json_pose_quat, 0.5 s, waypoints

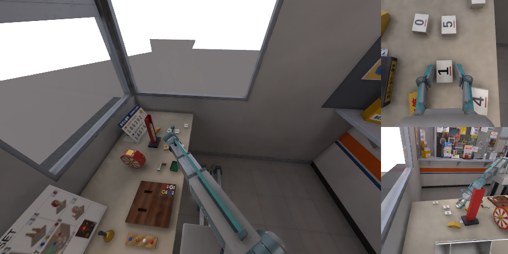R 735 394 781, 60 6 -80, 9 -100 0, 48. Camera 38 179 1597, 73 8 -68, 11 -99 0
{"arm": {"position": [0.735, 0.394, 0.781], "rotation": [0.016, -0.947, -0.044, -0.319], "gripper": 0.048}}

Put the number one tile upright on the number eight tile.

{"arm": {"position": [0.735, 0.394, 0.780], "rotation": [0.016, -0.947, -0.043, -0.318], "gripper": 0.022}}
